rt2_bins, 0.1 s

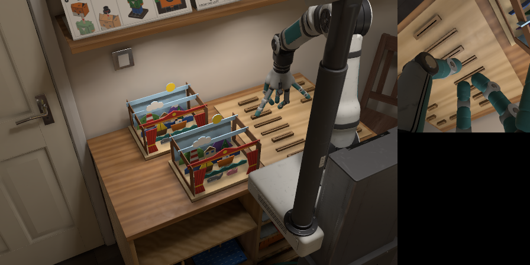R 451 -90 263, 0 1 -100, 100 1 0, 20, tips 0 -18 146, 113 -37 129, 11 14 147, -10 14 147, -113 -37 129. Base. Camera -553 693 1213, 69 -31 -66, -44 -90 -3

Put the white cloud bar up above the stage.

0 127 122 127 128 128 128 223 128 128 128 128 128 128 128 128 128 128 128 128 128 128 128 128 128 128
